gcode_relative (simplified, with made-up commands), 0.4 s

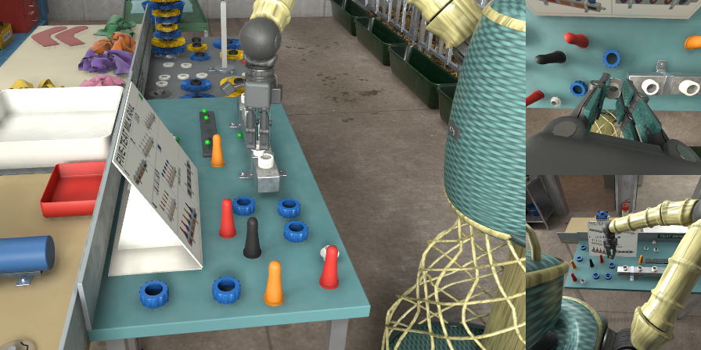R 632 -32 189, 0 1 -100, -14 -99 -1, 22. Base. Camera 639 1053 717, -1 -87 -50, -100 1 2

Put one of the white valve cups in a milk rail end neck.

G91 G1 X9.4 Y-87.8 Z-26.6 A0.0 B0.0 C12.8 S16.1
